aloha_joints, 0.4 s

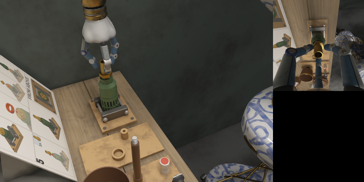R joints 37 43 25 64 -19 77 -172, 583 -226 202, -1 -1 -100, -94 35 1, 35, tips 0 -25 147, 22 13 147, -22 13 147. Torso joints 475. Base. Camera 593 383 580, -13 -77 -63, -98 20 -5
[0.638, 0.758, 0.444, 1.117, -0.325, 1.338, -3.007, 0.25, 0.000, -0.025, 0.147, 0.022, 0.013, 0.147, -0.022, 0.013, 0.147, 0.475, 0.000, 0.000, 0.000]

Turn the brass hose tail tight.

[0.747, 0.804, 0.668, 1.111, -0.481, 1.375, -3.021, 0.25, 0.000, -0.026, 0.147, 0.022, 0.013, 0.147, -0.022, 0.013, 0.147, 0.475, 0.000, 0.000, 0.000]
